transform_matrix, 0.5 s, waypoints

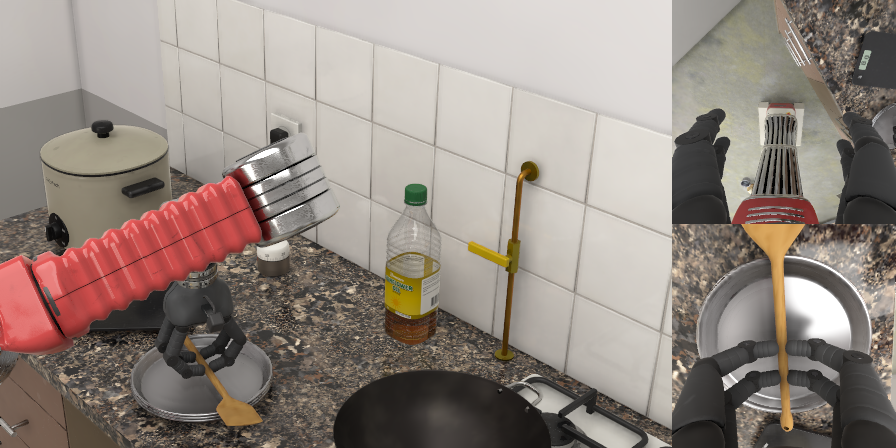R 414 -460 32, 0 0 -100, -34 94 0, 5, tips 18 -12 129, 18 9 130, -18 10 130, -18 -11 130. L 544 -19 292, 0 0 -100, 0 -100 0, 126, tips 18 74 147, 18 -74 147, -18 -74 147, -18 74 147. Camera -830 -512 882, 89 -10 -45, -11 -99 0
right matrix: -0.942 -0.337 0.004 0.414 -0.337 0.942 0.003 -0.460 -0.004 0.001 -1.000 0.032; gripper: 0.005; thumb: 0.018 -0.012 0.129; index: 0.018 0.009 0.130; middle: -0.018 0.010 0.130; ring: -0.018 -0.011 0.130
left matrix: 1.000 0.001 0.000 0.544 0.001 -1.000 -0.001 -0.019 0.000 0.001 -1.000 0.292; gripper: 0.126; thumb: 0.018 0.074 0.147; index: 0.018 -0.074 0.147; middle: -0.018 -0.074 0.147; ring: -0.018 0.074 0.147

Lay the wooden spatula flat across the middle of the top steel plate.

right matrix: -0.942 -0.337 0.002 0.414 -0.337 0.942 0.003 -0.460 -0.003 0.002 -1.000 0.028; gripper: 0.000; thumb: 0.018 -0.006 0.126; index: 0.018 0.001 0.125; middle: -0.018 0.001 0.125; ring: -0.018 -0.002 0.125
left matrix: 1.000 0.000 0.000 0.544 0.000 -1.000 0.000 -0.019 0.000 0.000 -1.000 0.292
